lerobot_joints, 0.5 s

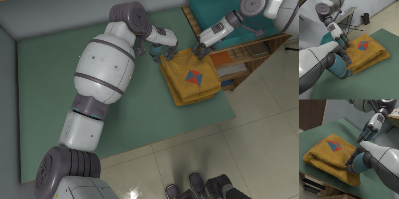R joints 65 49 -76 92 103 -51 -60, 623 -151 79, 0 9 -100, 6 99 9, 0, tips 19 49 154, 29 63 155, 5 62 154. L joints 50 28 -45 91 76 -77 -50, 642 30 119, -1 -2 -100, 0 100 -2, 22, tips 21 -37 153, 29 -79 154, 6 -79 154. Torso joints 552. Base. Camera 259 241 721, 35 -15 -93, -34 -94 2
{"right_j1.pos": 65.2, "right_j2.pos": 49.5, "right_j3.pos": -75.8, "right_j4.pos": 92.4, "right_j5.pos": 103.2, "right_j6.pos": -51.2, "right_j7.pos": -60.3, "right_grip.pos": 0, "right_thumb_x.pos": 18.7, "right_thumb_y.pos": 49.0, "right_thumb_z.pos": 154.3, "right_index_x.pos": 28.9, "right_index_y.pos": 63.0, "right_index_z.pos": 154.9, "right_middle_x.pos": 5.1, "right_middle_y.pos": 62.3, "right_middle_z.pos": 154.1, "left_j1.pos": 50.4, "left_j2.pos": 28.0, "left_j3.pos": -44.8, "left_j4.pos": 91.3, "left_j5.pos": 75.5, "left_j6.pos": -77.3, "left_j7.pos": -49.6, "left_grip.pos": 18, "left_thumb_x.pos": 21.3, "left_thumb_y.pos": -36.9, "left_thumb_z.pos": 153.4, "left_index_x.pos": 29.4, "left_index_y.pos": -79.0, "left_index_z.pos": 154.2, "left_middle_x.pos": 5.9, "left_middle_y.pos": -79.1, "left_middle_z.pos": 154.3, "t1.pos": 552.4, "forward.pos": 0.0, "left.pos": 0.0, "turn_left.pos": 0.0}

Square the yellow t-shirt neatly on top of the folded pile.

{"right_j1.pos": 64.8, "right_j2.pos": 50.5, "right_j3.pos": -75.2, "right_j4.pos": 92.4, "right_j5.pos": 104.0, "right_j6.pos": -51.8, "right_j7.pos": -61.6, "right_grip.pos": 0, "right_thumb_x.pos": 24.8, "right_thumb_y.pos": 80.3, "right_thumb_z.pos": 141.9, "right_index_x.pos": 28.6, "right_index_y.pos": 43.4, "right_index_z.pos": 146.6, "right_middle_x.pos": 6.4, "right_middle_y.pos": 53.8, "right_middle_z.pos": 149.5, "left_j1.pos": 50.4, "left_j2.pos": 28.0, "left_j3.pos": -44.9, "left_j4.pos": 91.3, "left_j5.pos": 75.5, "left_j6.pos": -77.3, "left_j7.pos": -49.6, "left_grip.pos": 18, "left_thumb_x.pos": 21.3, "left_thumb_y.pos": -37.0, "left_thumb_z.pos": 153.4, "left_index_x.pos": 29.4, "left_index_y.pos": -79.0, "left_index_z.pos": 154.2, "left_middle_x.pos": 5.9, "left_middle_y.pos": -79.0, "left_middle_z.pos": 154.3, "t1.pos": 552.5, "forward.pos": 0.1, "left.pos": -0.1, "turn_left.pos": 0.0}
